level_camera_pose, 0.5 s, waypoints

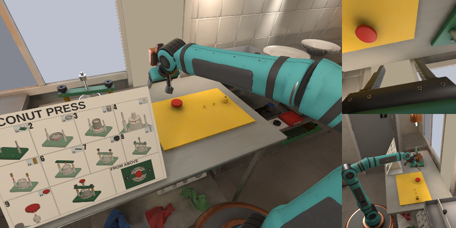R -49 398 686, -27 79 55, -90 -1 -44, 78. Base. Camera 533, 1 64 77, 100 -1 0
R488599422473579555410499456078 B500500500

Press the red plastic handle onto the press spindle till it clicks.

R517616414441558556431500428078
